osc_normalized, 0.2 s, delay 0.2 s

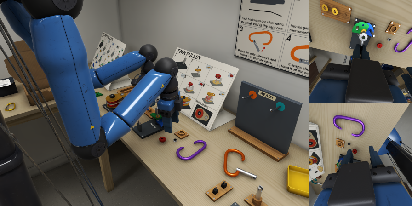R 408 -195 148, 10 0 -99, -90 -41 -10, 51. L 467 5 134, 0 0 -100, 1 -100 0, 7. Base. Camera -83 -731 652, 53 69 -49, 78 -63 -4

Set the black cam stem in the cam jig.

[0.000, 0.000, 0.000, 0.000, 0.000, 0.000, -0.09, -0.013, -0.003, 0.005, -0.013, 0.000, -0.039, 1.00, 0.000, 0.000, 0.000]
